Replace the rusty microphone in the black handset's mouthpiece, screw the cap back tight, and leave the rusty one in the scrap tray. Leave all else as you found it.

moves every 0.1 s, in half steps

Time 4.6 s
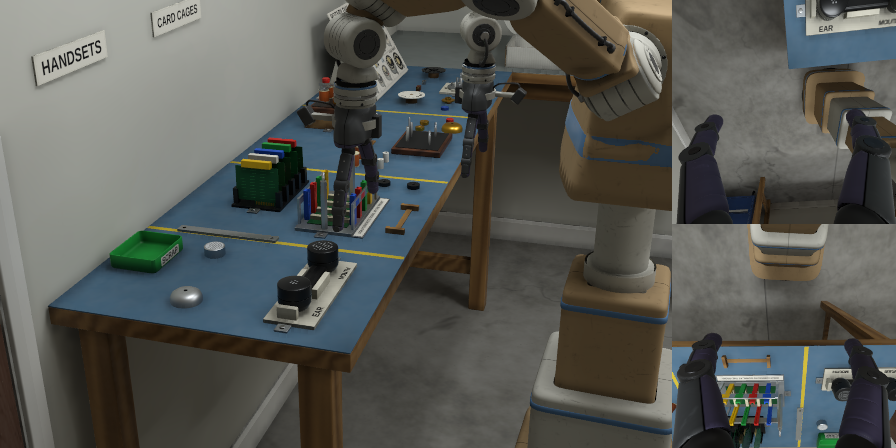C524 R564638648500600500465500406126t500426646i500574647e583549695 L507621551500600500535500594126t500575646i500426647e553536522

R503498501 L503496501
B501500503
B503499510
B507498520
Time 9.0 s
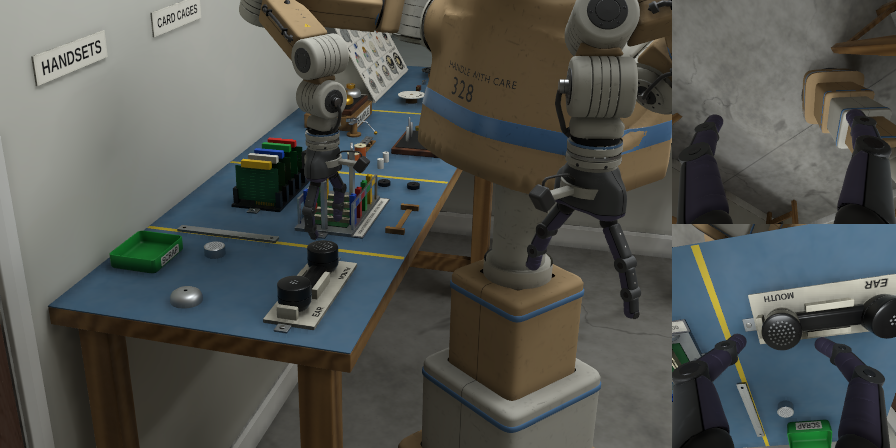C524 R493661625501600500452500412073t500452646i500542646e470565664 L573621486500600500442500582126t500575646i500426647e622536507

R490506516501512502500
Ri500502500
hold
hold
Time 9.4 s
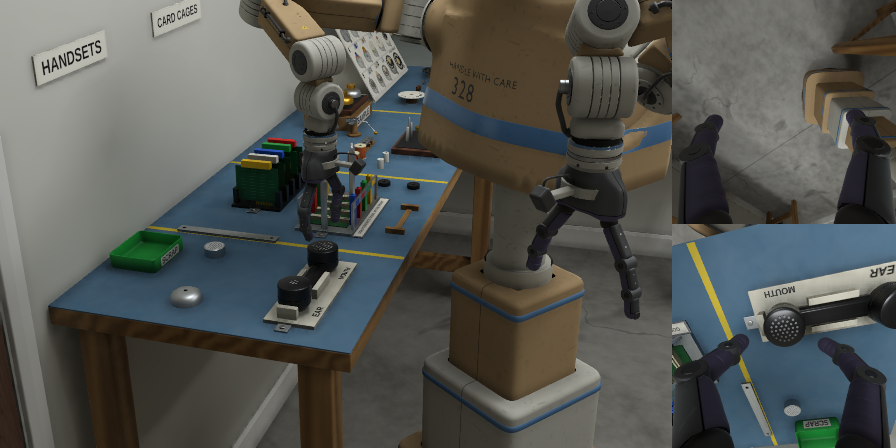C524 R493662626500600500449500414073t500455646i500544647e469566666 L573621486500600500442500582126t500575646i500426647e622536507

hold
hold
R500496504
hold
R502496504
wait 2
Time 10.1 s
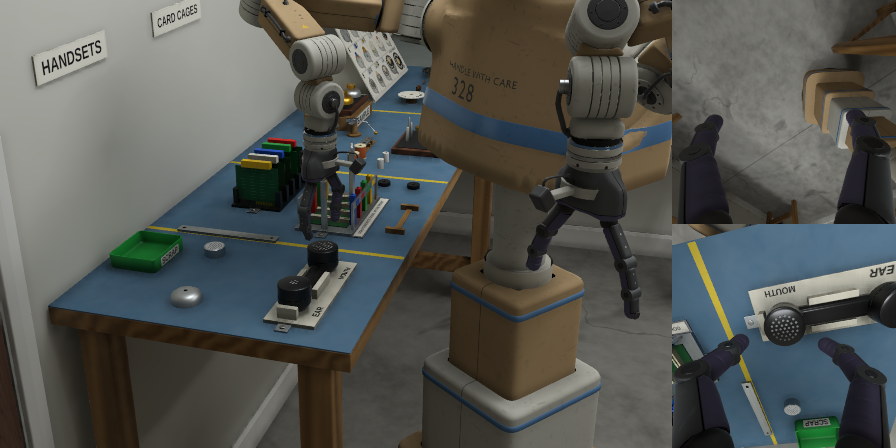C524 R492661626500600500449500414073t500455646i500544647e469565666 L573621486500600500442500582126t500575646i500426647e622536507

R502510504500512500500
R501524502500524500500
R501540502500526500500
R501550502498520501500t500506500i500494500
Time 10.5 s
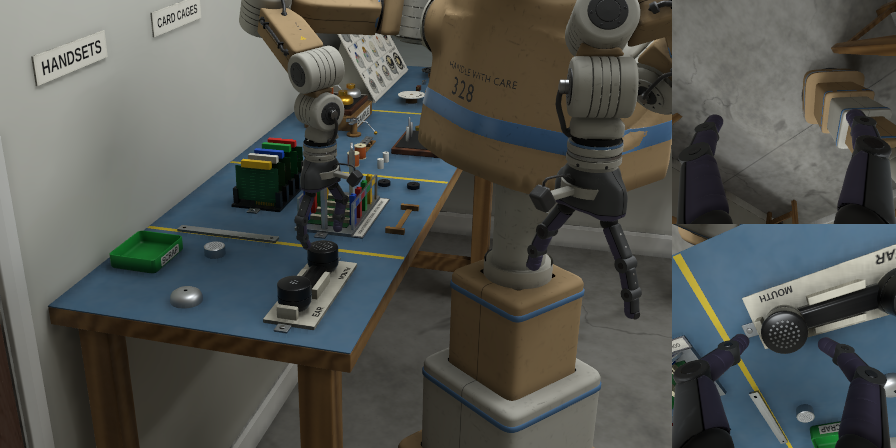C524 R493668626500600501437501422073t500455646i500544647e469569665 L573621486500600500442500582126t500575646i500426647e622536507

R502544504498512501500t500512500i500488500
R502530504i500488500
R502514504t500512500i500488500
R502504504t500504499i500493499
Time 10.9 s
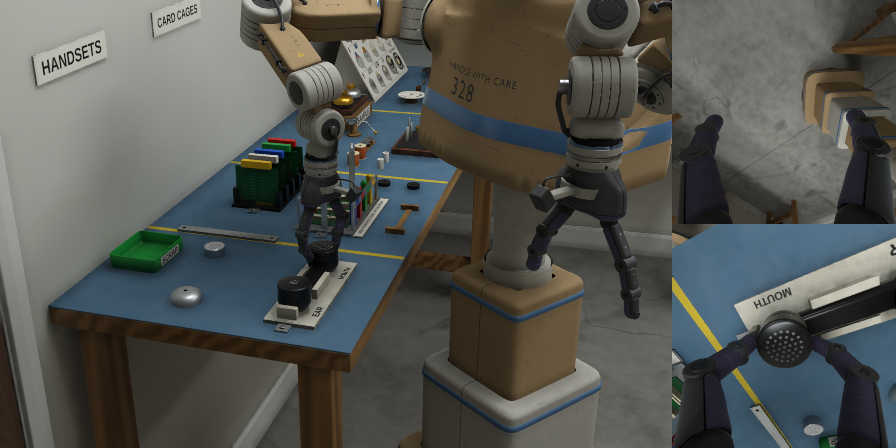C524 R493673626500600500435500424054t500465647i500536647e469575664 L573621486500600500442500582126t500575646i500426647e622536507

Rt500513497i500480495
Rt500521493i500467489
R501500502499494498500t500523493i500464488
R501498502499472498500t500525492i500463487
R501498502500444500500
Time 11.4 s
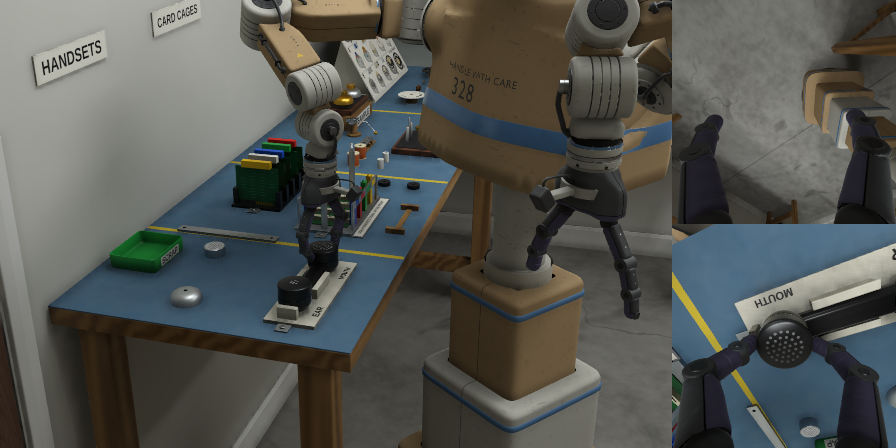C524 R492673626500600500440500420051t500466646i500534646e469575664 L573621486500600500442500582126t500575646i500426647e622536507

R501498502500416500500
R503498501500396500500t500525493
R503498503500388500500e504486489
R502498504500386500500
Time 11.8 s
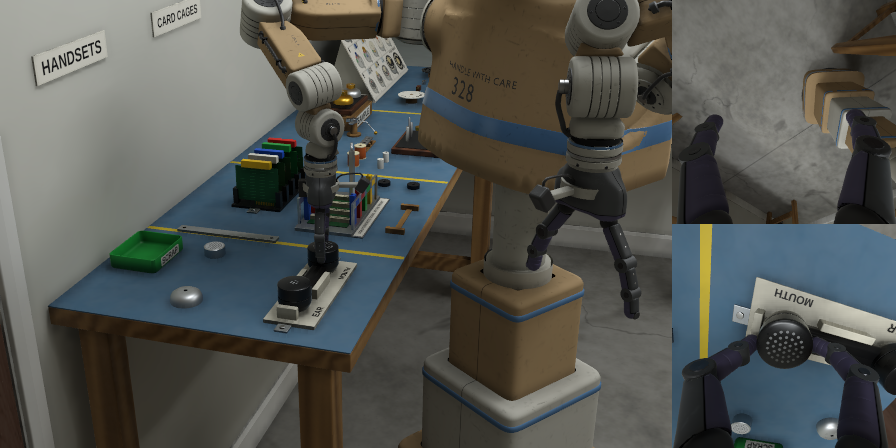C524 R492673626500600500504500400051t500467645i500534646e469573663 L573621486500600500442500582126t500575646i500426647e622536507

R502498504500388500500
R502498504500386500500e503486492
R502498504500388500500
R502498504500386500500
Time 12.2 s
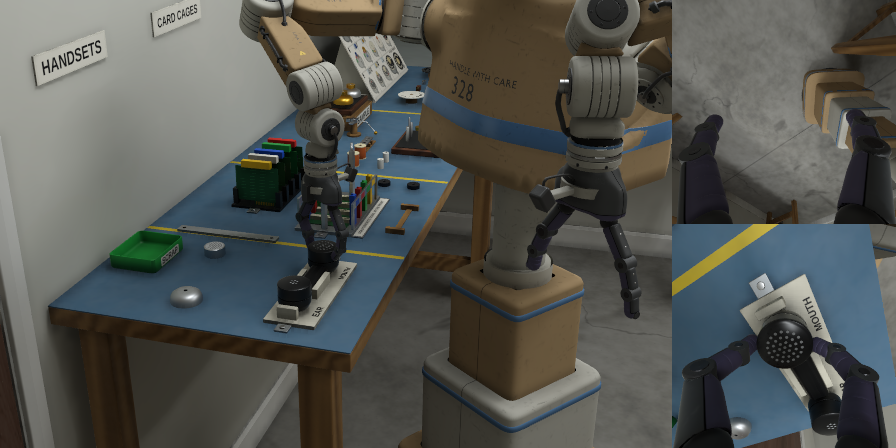C524 R493673626500600500575500434051t500467645i500534646e470570662 L573621486500600500442500582126t500575646i500426647e622536507

R502498504500386500500
R502498504500386500500e501500497
R502498504500386500500
R502498504500386500500
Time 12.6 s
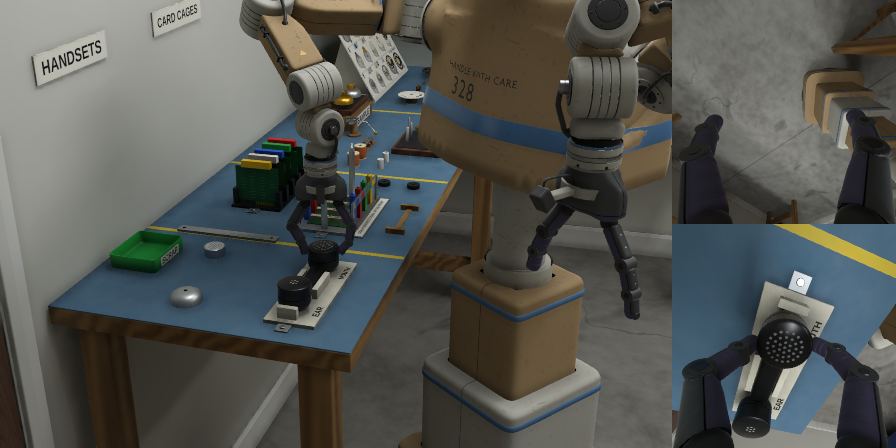C524 R493673625500600500600500509051t500467645i500534646e470570661 L573621486500600500442500582126t500575646i500426647e622536507

R502498504500388500500
R502498504500386500500e496508506
R500498504500388500500
R500498504500386500500
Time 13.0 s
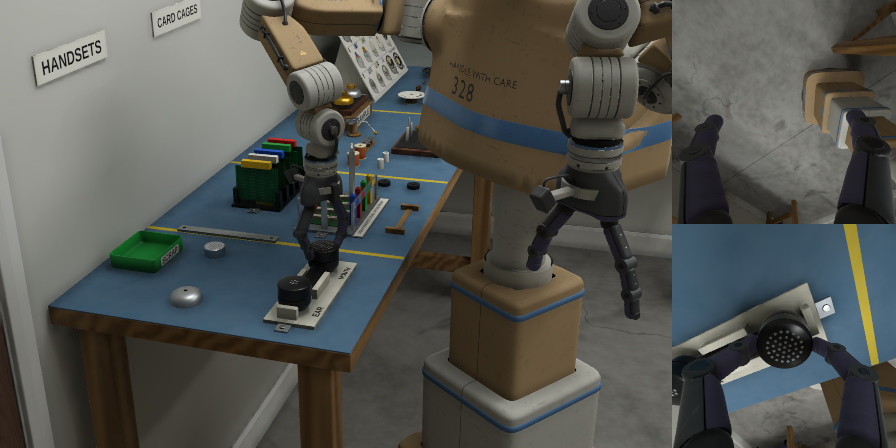C524 R493673625500600500563500578051t500467646i500534646e470570661 L573621486500600500442500582126t500575646i500426647e622536507

R500498504498388501500
R500498504498386501500e498504505
R500498504500384500500
R500498504500388500500
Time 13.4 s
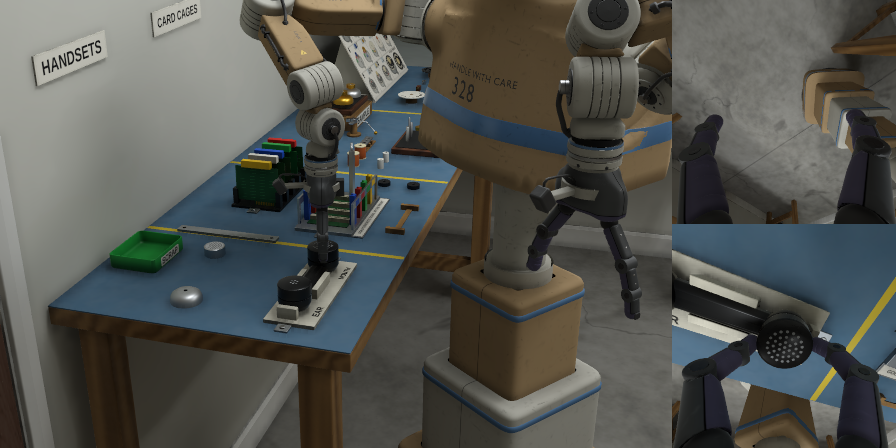C524 R493673626500600500488500599051t500466646i500534646e470570662 L573621486500600500442500582126t500575646i500426647e622536507

R500498504500386500500
R502498504500386500500e497504503
R501498502500388500500
R501498502500388500500
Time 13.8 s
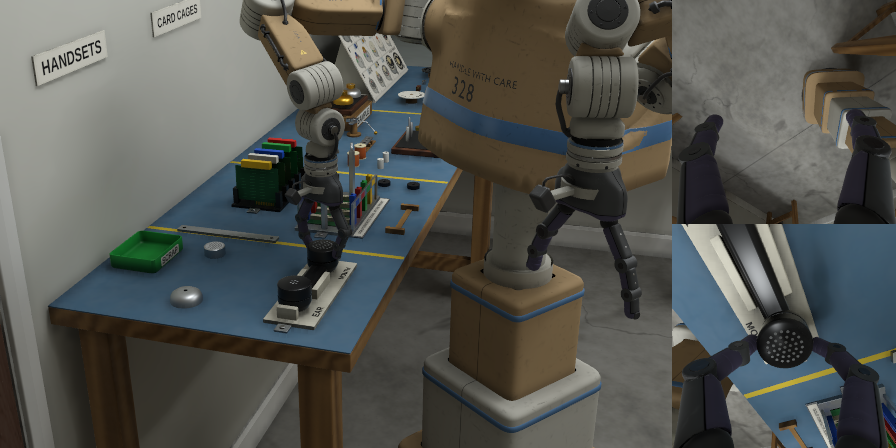C524 R493673626500600500420500560051t500467646i500534646e470570661 L573621486500600500442500582126t500575646i500426647e622536507

R501498502498388501500
R501498502497386499500
R501498502500398500500
R499498503500416500500t500519495i500471492
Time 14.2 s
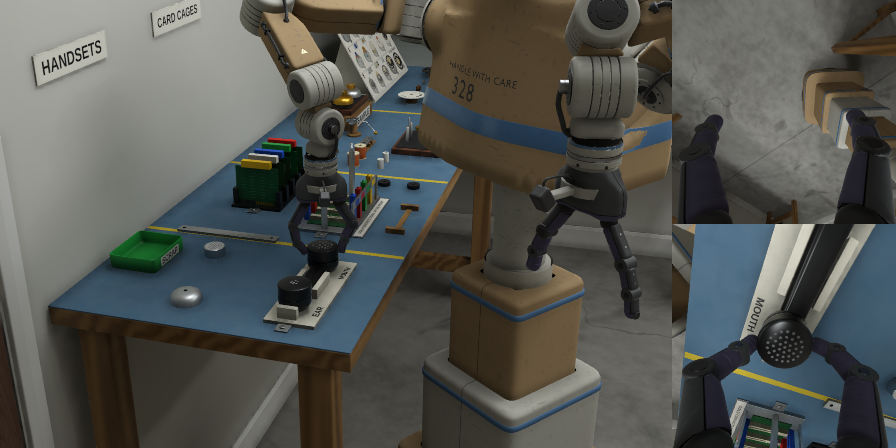C524 R493673626500600500401500486051t500467646i500534646e470568660 L573621486500600500442500582126t500575646i500426647e622536507

R501498502500448500500t500506499i500490499
Rt500499500i500501500
Rt500497500i500503500
Rt500495500i500505500
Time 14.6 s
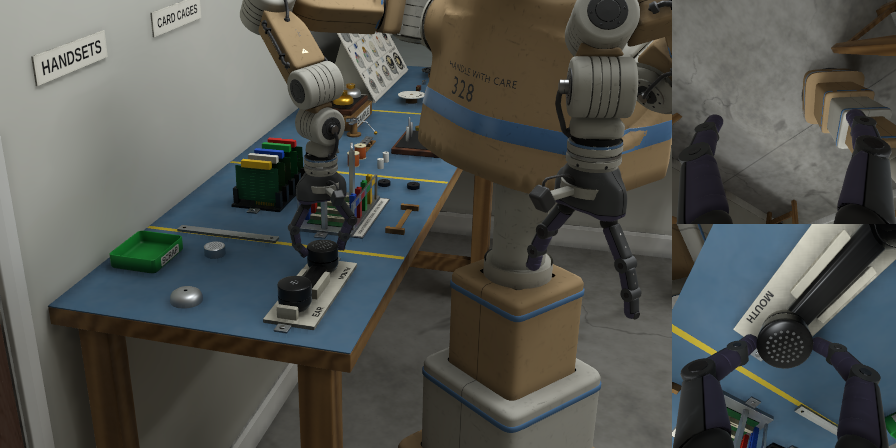C524 R493673626500600500407500464055t500464646i500537646e471567660 L573621486500600500442500582126t500575646i500426647e622536507

Rt500494500i500505500
hold
Rt500498500i500501500
R500498504500508500500
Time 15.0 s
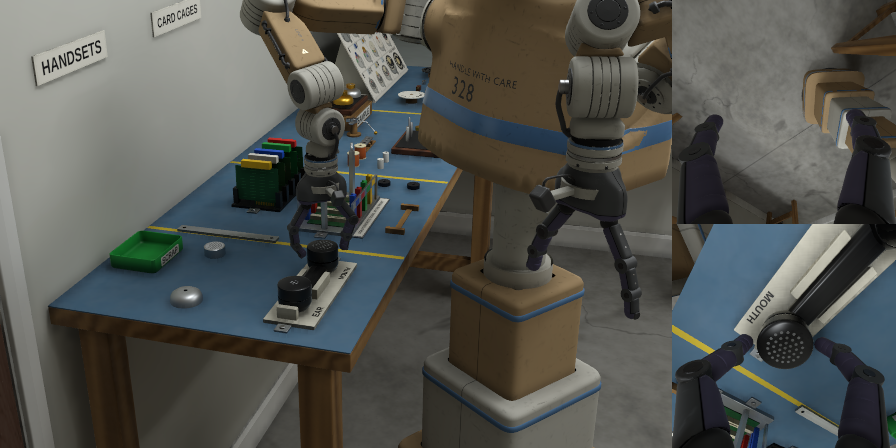C524 R493673626500600500407500464065t500459646i500541646e471567660 L573621486500600500442500582126t500575646i500426647e622536507

R500498504500544500500
R501498502500584500500e497506503
R501498502500608500500
R501498502500614500500
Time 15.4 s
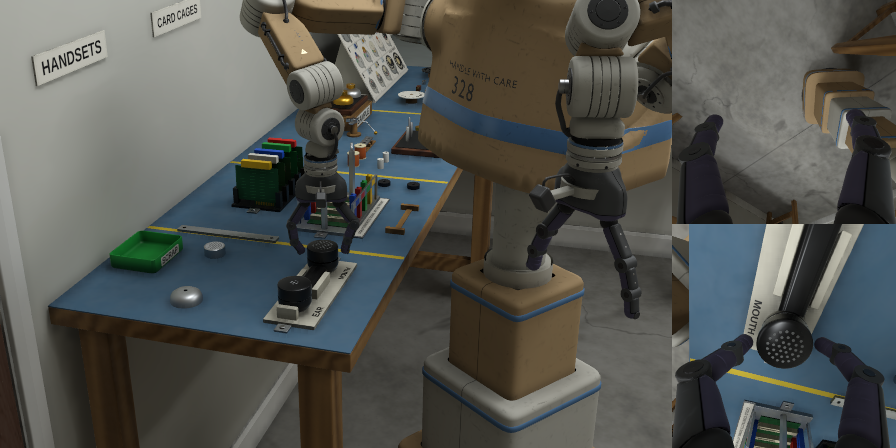C524 R493673626500600500401500513065t500459646i500541646e470569661 L573621486500600500442500582126t500575646i500426647e622536507

R502498504500616500500
R502498504498612501500e498510505
R502498504498614501500
R501498502500614500500
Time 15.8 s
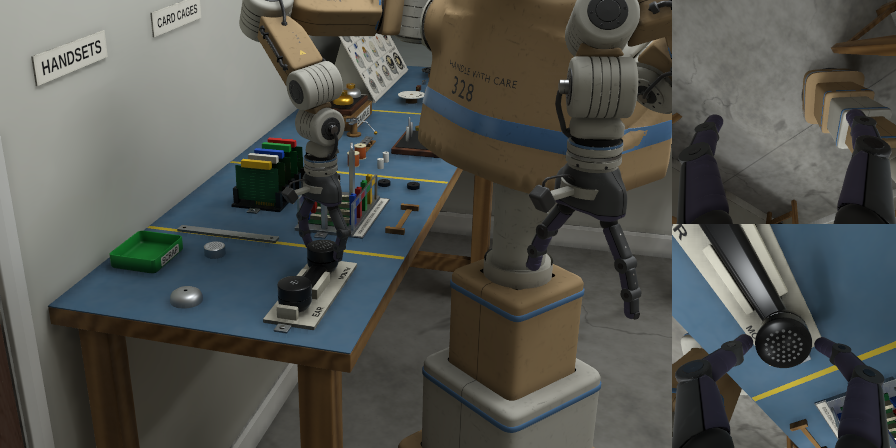C524 R493673626500600500441500581065t500459646i500541646e469571663 L573621486500600500442500582126t500575646i500426647e622536507

R501498502500614500500
R499498503500612500500
R500498504500614500500e498508505
R502498504500614500500
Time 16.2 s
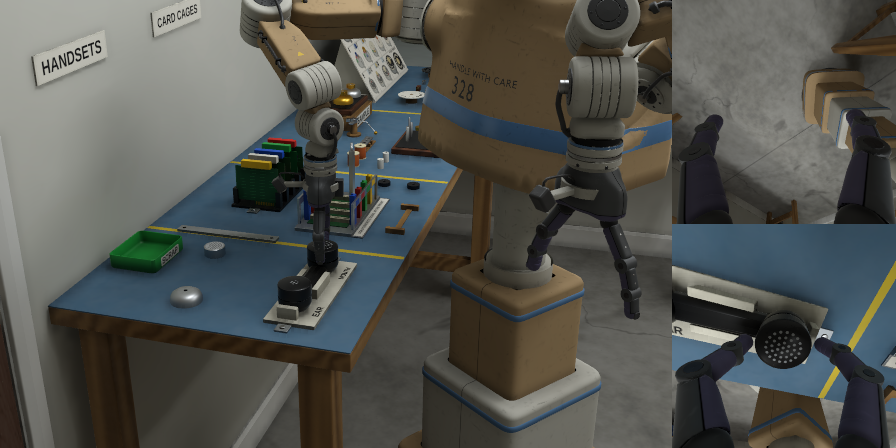C524 R493673626500600500519500598065t500459646i500541646e469574664 L573621486500600500442500582126t500575646i500426647e622536507

R502498504500612500500
R501498502500614500500
R501498502500612500500
R501498502500614500500e500508500 Le491500500
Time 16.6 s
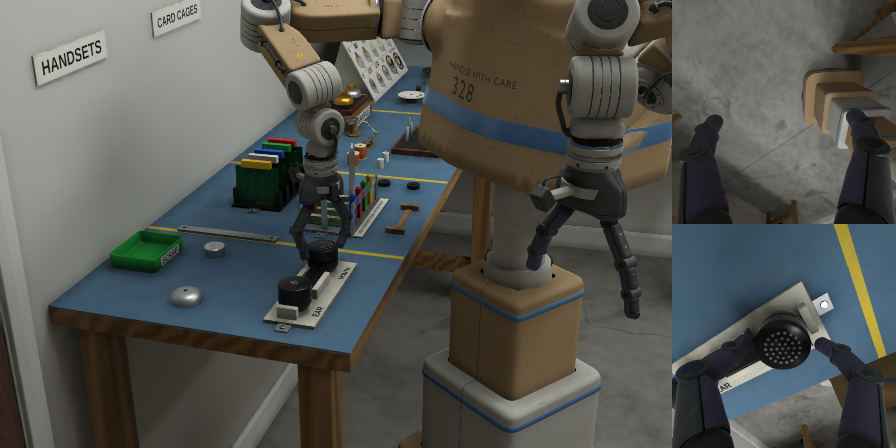C524 R493673626500600500584500554065t500459646i500541646e468577665 L573621486500600500442500582126t500575646i500426647e622536507

R501498502500614500500
R501498502500612500500
R502498504500614500500
R502498504500612500500
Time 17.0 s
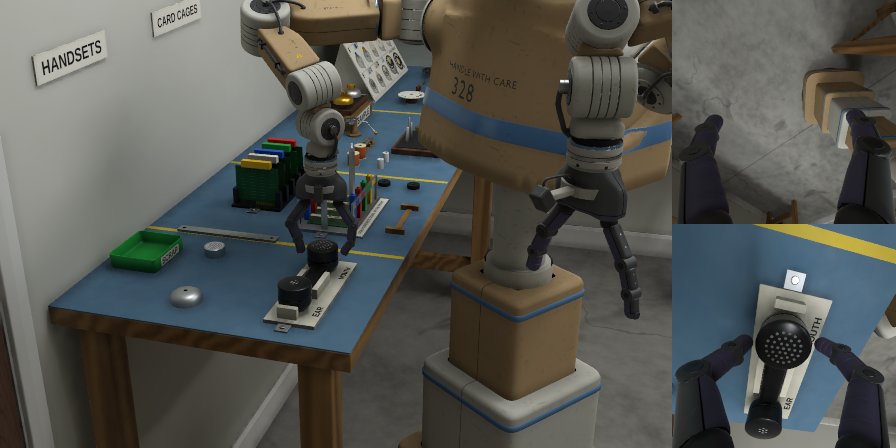C524 R493673626500600500597500477065t500459646i500541646e468579666 L573621486500600500442500582126t500575646i500426647e622536507

R502498504500614500500e499506503
R502498504500612500500e500492496
R501498502500614500500e500488496
R501498502500614500500
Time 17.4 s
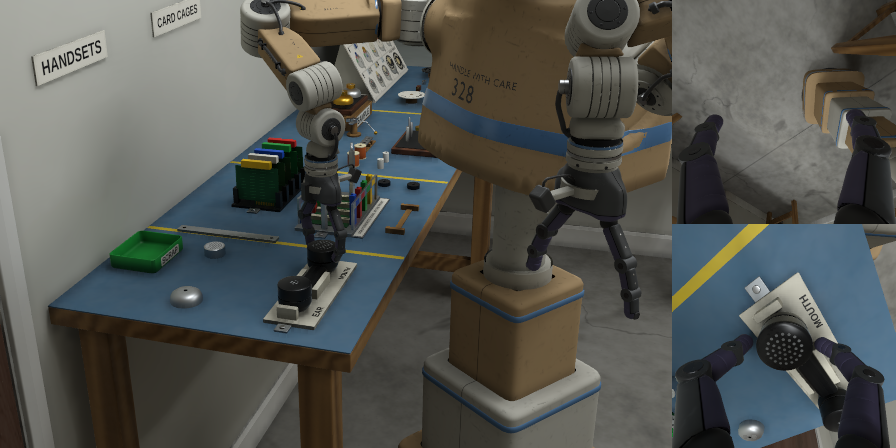C524 R493673626500600500550500414065t500459646i500541646e468578665 L573621486500600500442500582126t500575646i500426647e622536508

R501496502500614500500
R502498504500610500500t500506500i500494500
R500498504500590500500t500512500i500488500e500508504
R501498502498566501500t500508500i500492500
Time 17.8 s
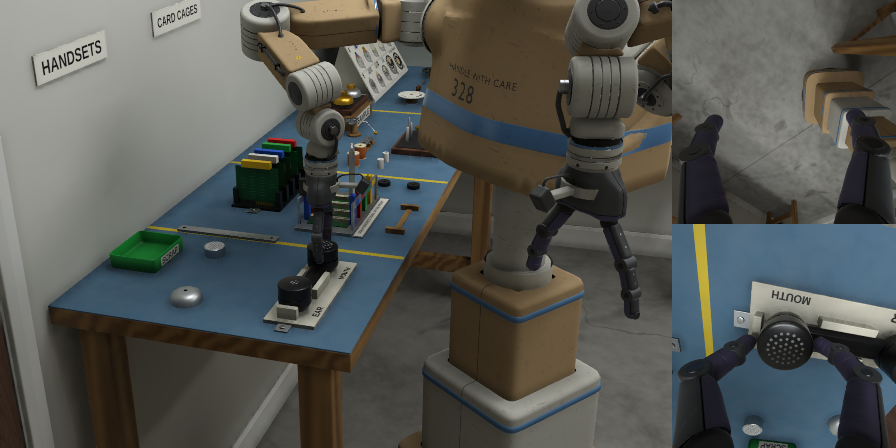C524 R493673626500600501478501402056t500464646i500537647e468581666 L573621486500600500442500582126t500575646i500426647e622536507

R501498502498538501500t500505500i500491499
Rt500513497i500478495
Rt500522494i500466489
Rt500523493i500465488
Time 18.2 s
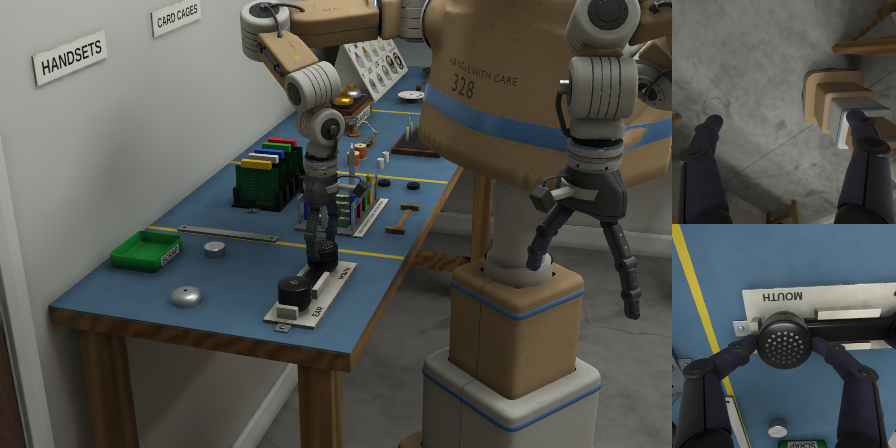C524 R493673625500600500462500408051t500466646i500534647e468581666 L573621486500600500442500582126t500575646i500426647e622535507

R502498504500494500500t500526492i500463487
R502498504500472500500e501482493
R502498504500444500500
R499498503500416500500e501476493
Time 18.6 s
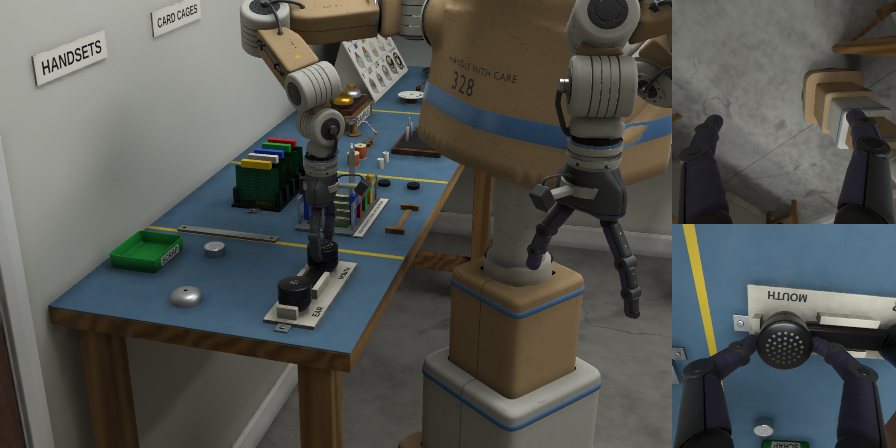C524 R493673626500600500481500402050t500467646i500534646e468578665 L573621486500600500442500582126t500575646i500426647e622534507

R502498504500396500500
R501496502500388500500
R501498502500386500500
R501498502500384500500
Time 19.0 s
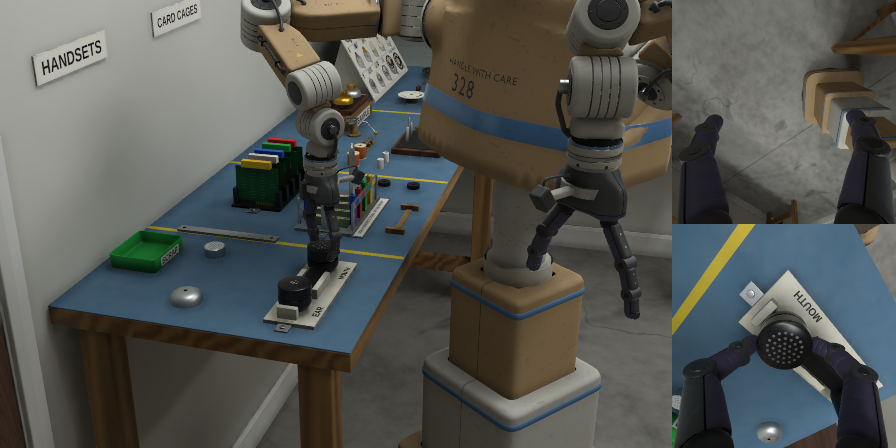C524 R492673626500600500554500416050t500467646i500534646e468576665 L573621486500600500442500582126t500575646i500426647e622535507

R502496504500386500500
R502498504500386500500
R502498504500386500500
R502498504500384500500
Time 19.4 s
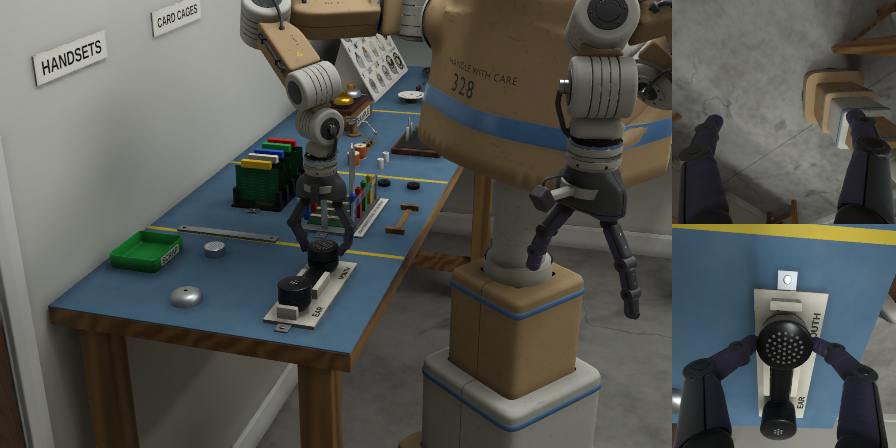C524 R493673626500600500598500482050t500467646i500534646e469574664 L573621486500600500442500582126t500575646i500426647e622535507

R501498502500386500500
R502498504500384500500e504484489
R502498504500388500500
R502496504500386500500
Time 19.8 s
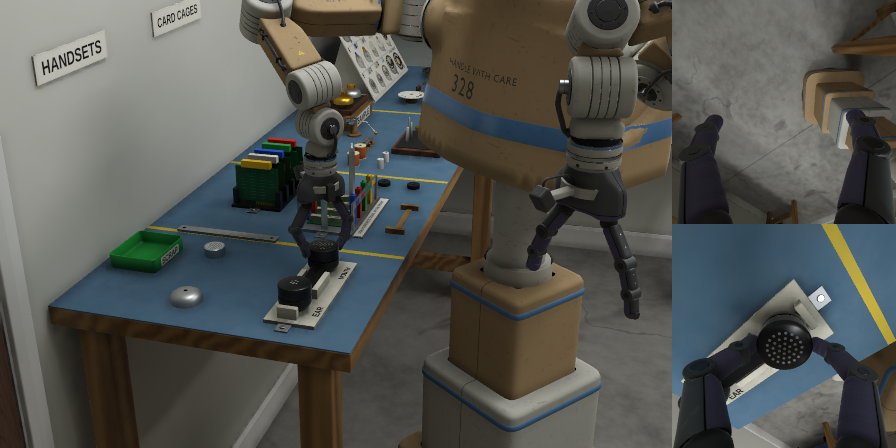C524 R492673626500600500581500558050t500467646i500534646e469572663 L573621486500600500442500582126t500575646i500426647e622535507

R502498504500384500500
R502498504500386500500
R502498504500386500500e503486492
R502498504500386500500
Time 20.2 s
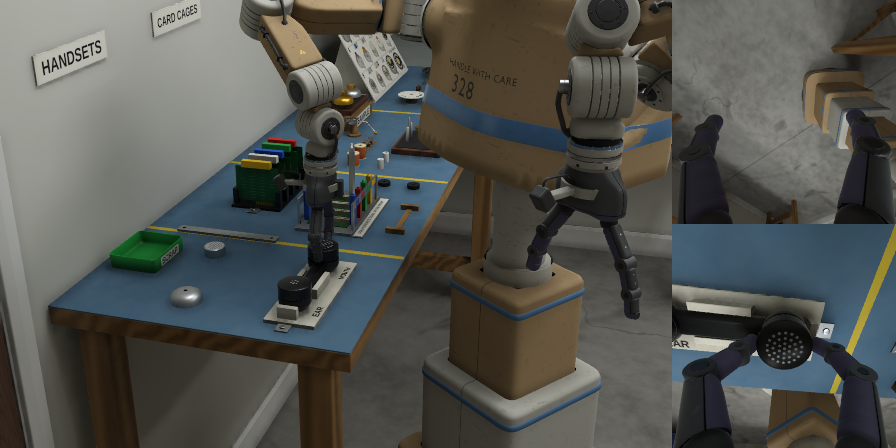C524 R493673626500600500513500599050t500467646i500534646e470569661 L573621486500600500442500582126t500575646i500426647e622535507

R502498504500384500500
R502498504500384500500e496508506
R500498504499384498500
R500498504499388498500
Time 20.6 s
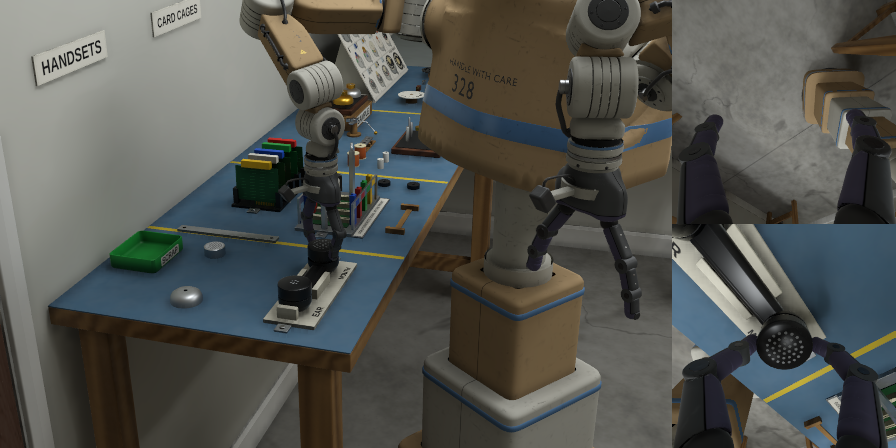C524 R493673625500600500436500577050t500467646i500534646e470569661 L573621486500600500442500582126t500575646i500426647e622535507

R500498504498388501500
R502498504498384501500
R500498504500390500500
R500498504500398500500
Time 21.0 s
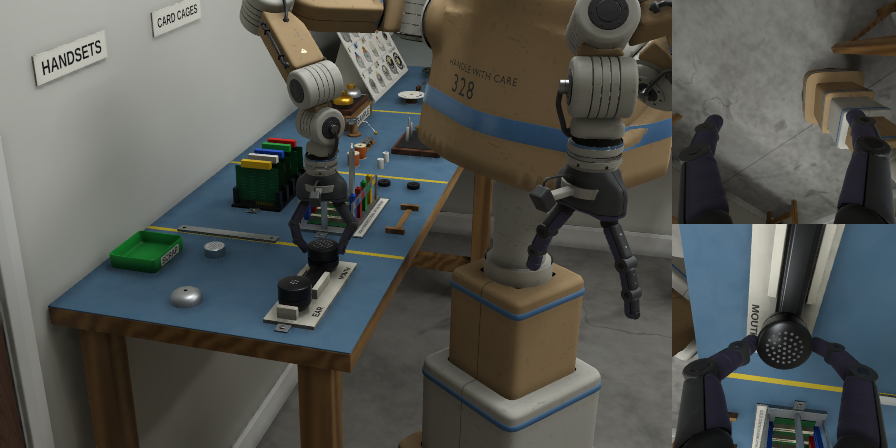C524 R493673626500600500400500507050t500467646i500534646e470568660 L573621486500600500442500582126t500575646i500426647e622535507

R500498504500414500500t500519495i500471492
R500498504500448500500t500507499i500490499
R499498503500482500500t500499500i500501500
Rt500497500i500503500
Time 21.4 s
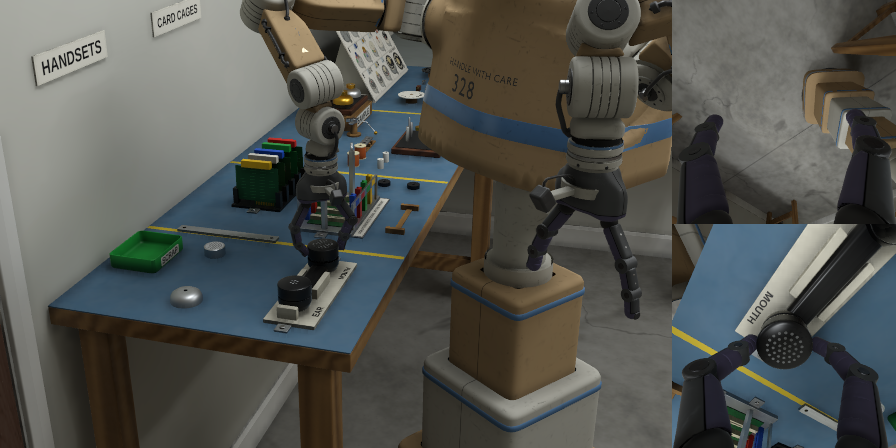C524 R493673626500600500405500468052t500466646i500535647e471566660 L573621486500600500442500582126t500575646i500426647e622535507

R499498503500500500500t500495500i500505500
Rt500494500i500506500
Rt500495500i500504500
hold
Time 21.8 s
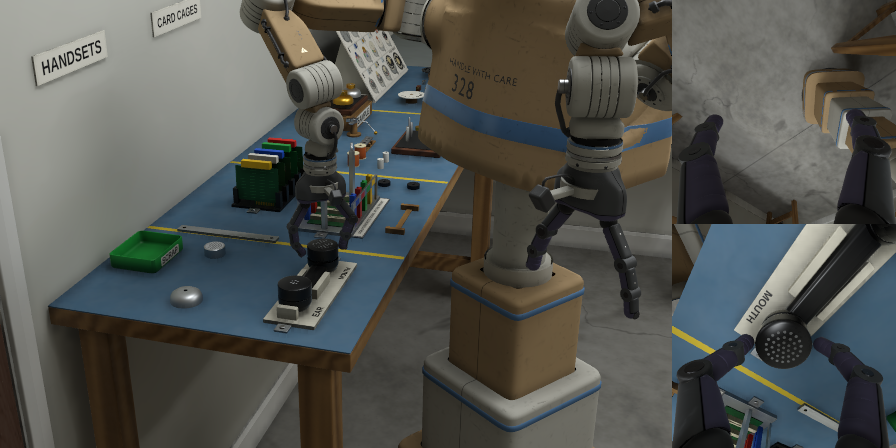C524 R492673626500600500405500467064t500459646i500540647e471566660 L573621486500600500442500582126t500575646i500426647e622535507

R503498503500508500500t500499500
R502498504500544500500
R502498504500584500500e496506506
R499498503498606501500
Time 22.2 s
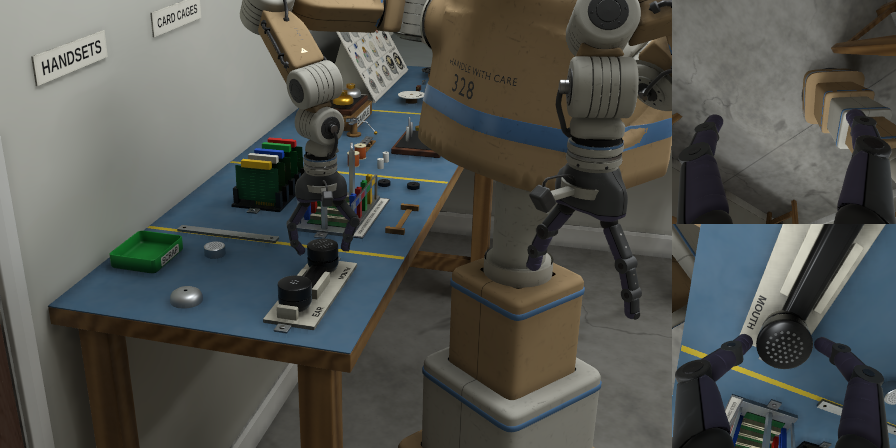C524 R493673626500600500400500497065t500459646i500541647e470567660 L573621486500600500442500582126t500575646i500426647e622535507

R501498502498608501500
R501498502500610500500
R502498504500606500500
R502498504500610500500e499510503
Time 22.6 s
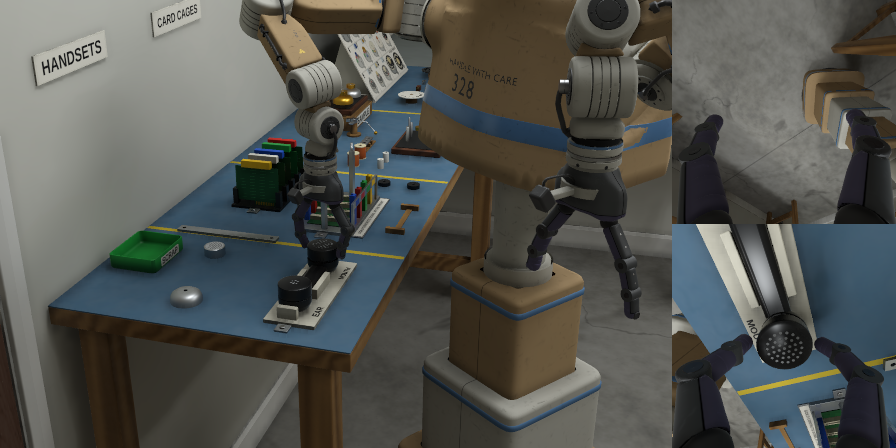C524 R493673626500600500427500568065t500459646i500541647e469570662 L573621486500600500442500582126t500575646i500426647e622535507

R502498504500608500500
R501498502500610500500
R501498502500606500500
R501498502500606500500
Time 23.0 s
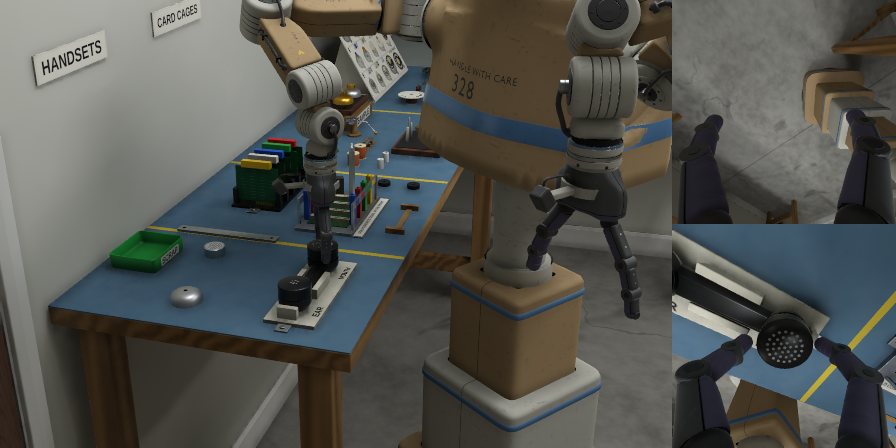C524 R493673625500600500495500600065t500459646i500541647e469573663 L573621486500600500442500582126t500575646i500426647e622535507

R500498504500608500500e500508500 Le491500500
R502498504500610500500
R502498504500608500500
R502498504500610500500
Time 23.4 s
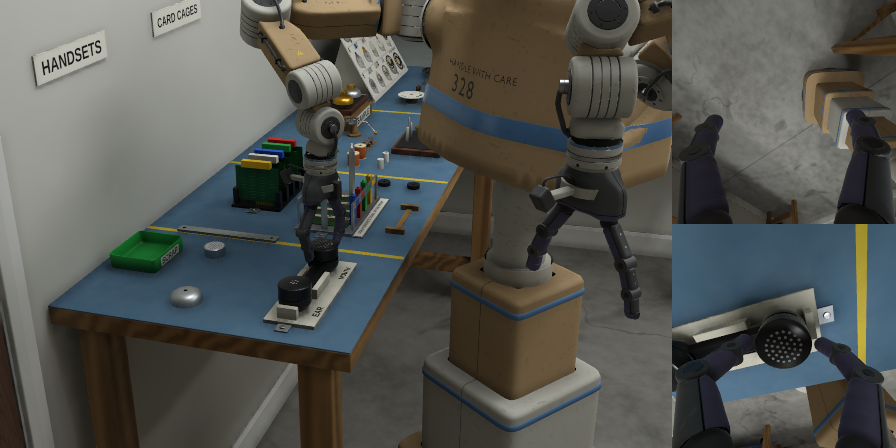C524 R493673626500600500566500576065t500459646i500541647e469575664 L573621486500600500442500582126t500575646i500426647e622535507

R501498502500610500500
R501498502500610500500
R501498502500608500500e499506498
R501498502500606500500
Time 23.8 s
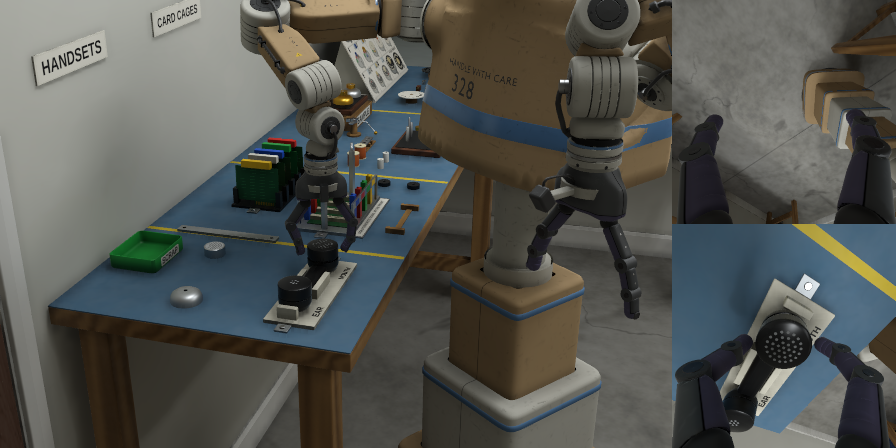C524 R493673626500600500600500507065t500459646i500541647e468577665 L573621486500600500442500582126t500575646i500426647e622535507

R502498504500606500500
R502498504500608500500
R502498504500608500500
R499498503500608500500e501498497
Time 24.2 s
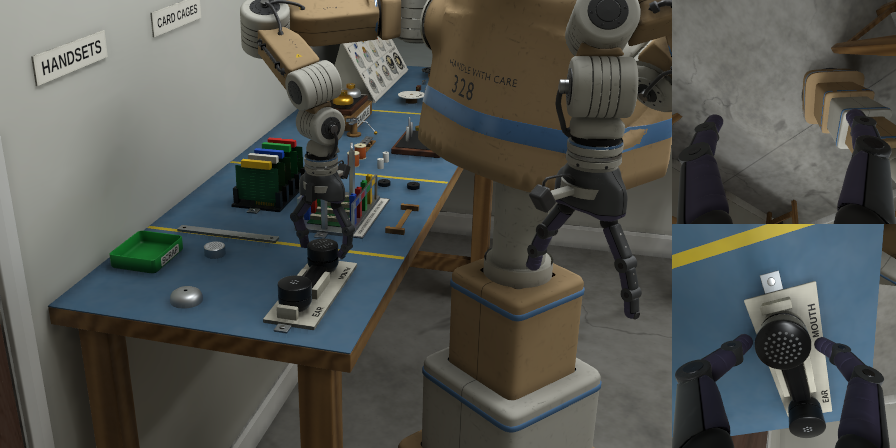C524 R493673626500600500577500437065t500459646i500541647e468579666 L573621486500600500442500582126t500575646i500426647e622535507

R501498502500610500500e500486496
R501498502500606500500
R502498504500608500500
R501496502500610500500
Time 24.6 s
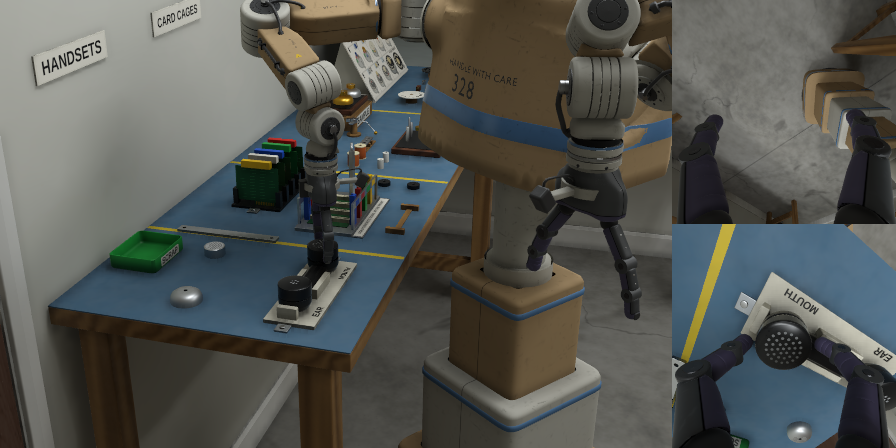C524 R493673626500600500510500401065t500459646i500541647e468579666 L573621486500600500442500582126t500575646i500426647e622535507

R500498504500606500500t500506500i500494500e500506500
R502498504500588500500t500512500i500488500
R502498504498564501500t500512500i500488500
R501498502498536501500t500505500i500491499
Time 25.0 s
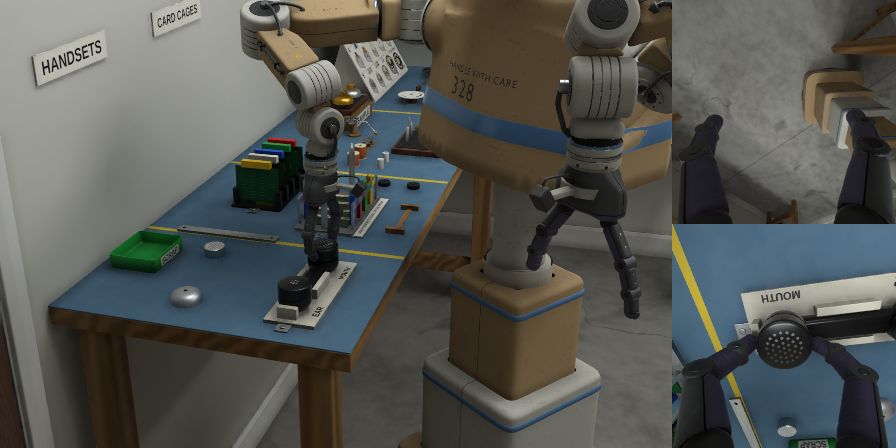C524 R493673626500600500450500413053t500465646i500535647e468580666 L573621486500600500442500582126t500575646i500426647e622536507

Rt500513497i500479495
R501498502500502500500t500522493i500466488
Rt500524492i500465487
R501498502500496500500t500526492i500463486
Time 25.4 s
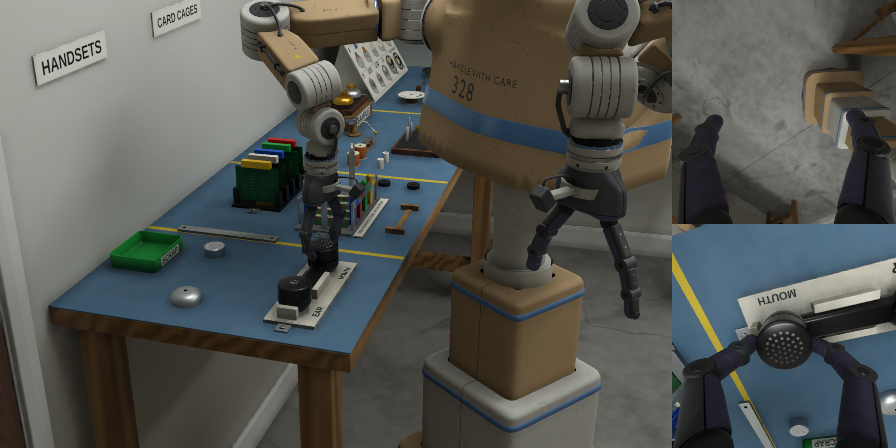C524 R493673626500600500445500417050t500467646i500534647e468581666 L573621486500600500442500582126t500575646i500426647e622536507

R502498504500472500500
R502496504500444500500
R502496504500418500500
R501498502500400500500e502488495
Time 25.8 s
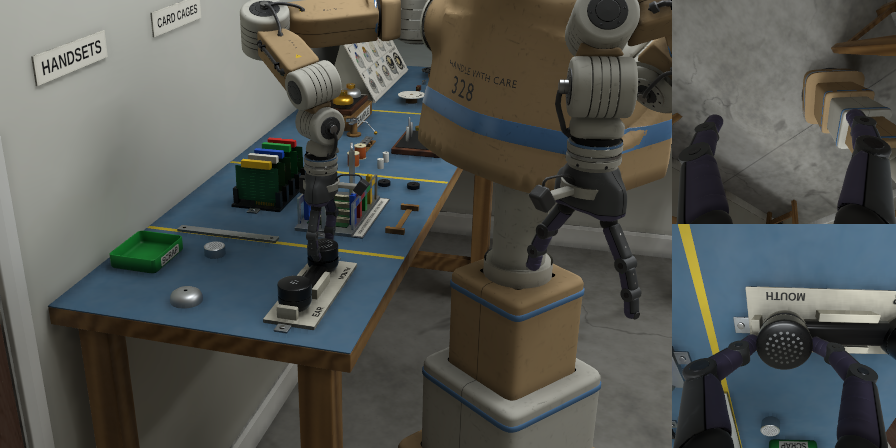C524 R493673626500600500477500403050t500467646i500534646e468580666 L573621486500600500442500582126t500575646i500426647e622536507

R501498502500392500500
R501496502500390500500
R502498504500392500500
R502496504500392500500e501486493
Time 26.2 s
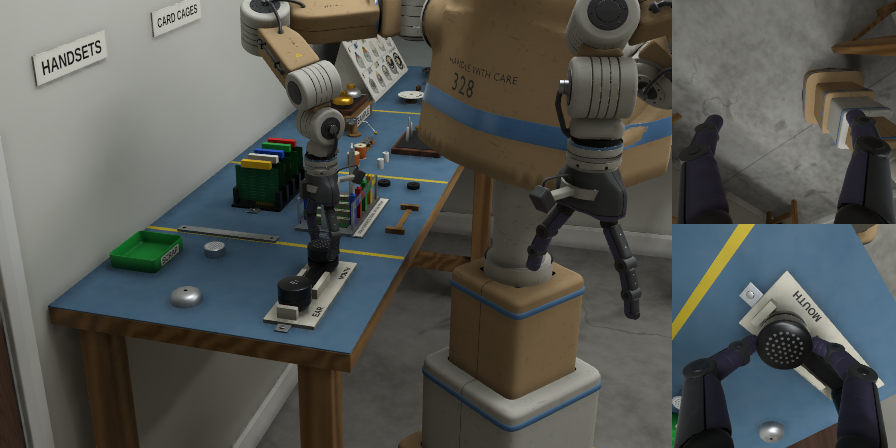C524 R493673626500600500552500414050t500467646i500534646e468578665 L573621486500600500442500582126t500575646i500426647e622535507

R502496504500390500500
R502498504500390500500
R501496502500390500500
R501496502500390500500e500486496
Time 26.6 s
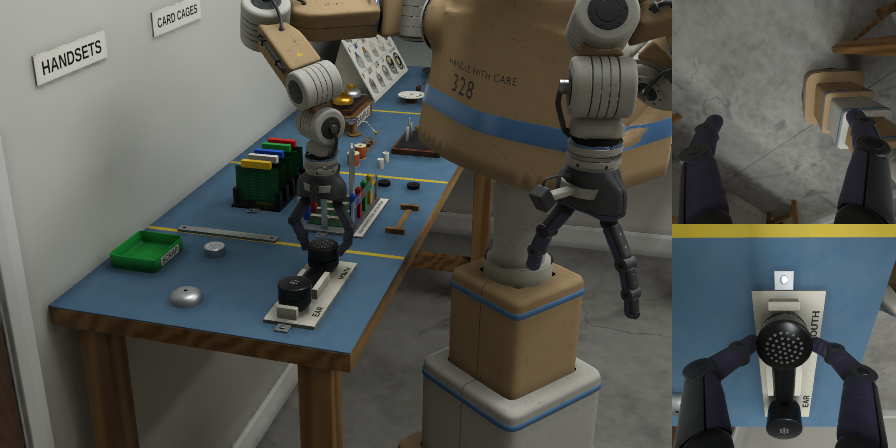C524 R493673626500600500597500475050t500467646i500534646e469576664 L573621486500600500442500582126t500575646i500426647e622535507

R501498502500390500500
R502498504500390500500
R502496504500390500500e502488495
R502496504500392500500
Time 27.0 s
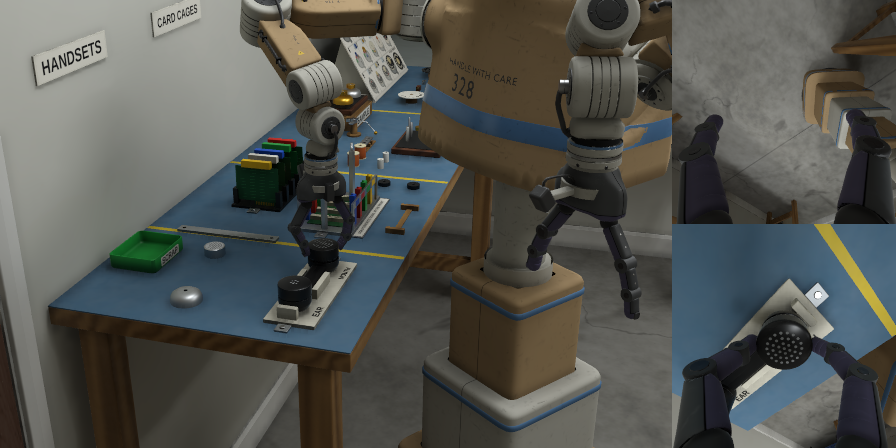C524 R493672626500600500586500551050t500467646i500534646e469573663 L573621486500600500442500582126t500575646i500426647e622535507

R502496504500392500500e503484492
R502498504500392500500
R502498504500390500500
R502496504500392500500
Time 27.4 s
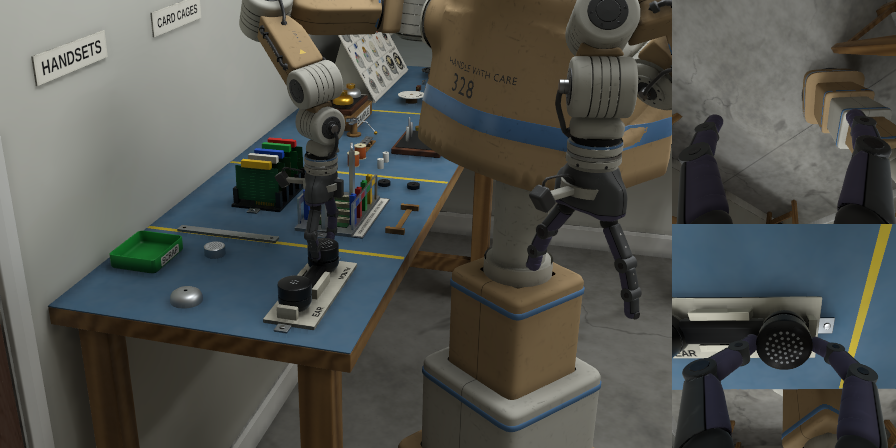C524 R493672626500600500526500597050t500467646i500534646e469570662 L573621486500600500442500582126t500575646i500426647e622535507

R502496504500390500500e505484491
R502498504500390500500
R500496504500392500500e499502503
R500496504500390500500
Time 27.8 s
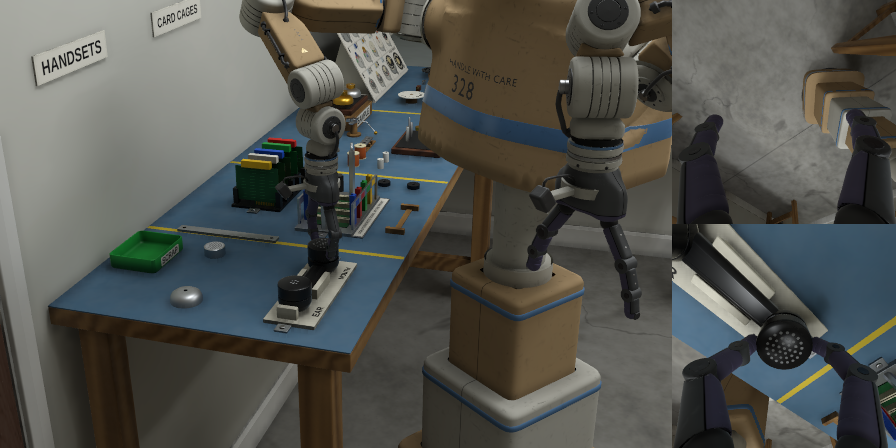C524 R493672626500600500450500586050t500467646i500533646e470569661 L573621486500600500442500582126t500575646i500426647e622535507

R500498504500392500500
R500498504500392500500
R502496504500388500500e499506503
R501496502500394500500
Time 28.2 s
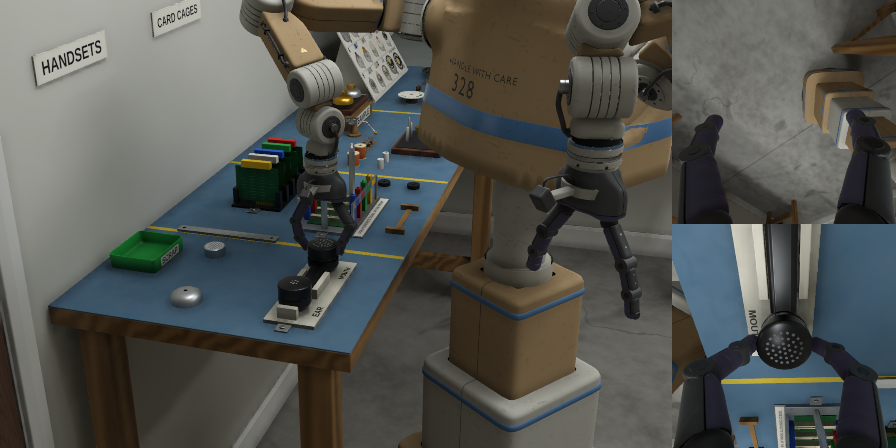C524 R493672626500600500404500527050t500467646i500534646e470568661 L573621486500600500442500582126t500575646i500426647e622535507

R499498503500400500500
R499498503500416500500
R501494502500448500500
R501492502500480500500
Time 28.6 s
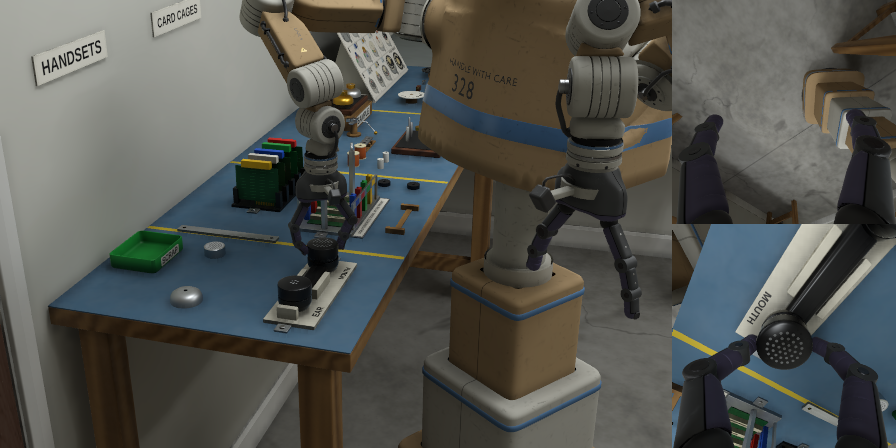C524 R493672626500600500405500469050t500467646i500534646e470568661 L573621486500600500442500582126t500575646i500426647e622535507

R502488504
R502488504
hold
R501494502
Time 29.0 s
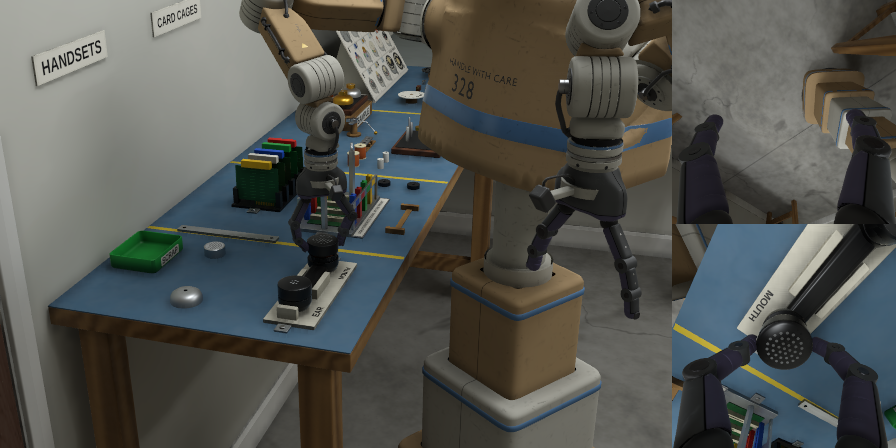C524 R493670626500600500405500468050t500467646i500534646e470567661 L573621486500600500442500582126t500575646i500426647e622535507

hold
hold
R500484504500502500500
R495470504500508500500
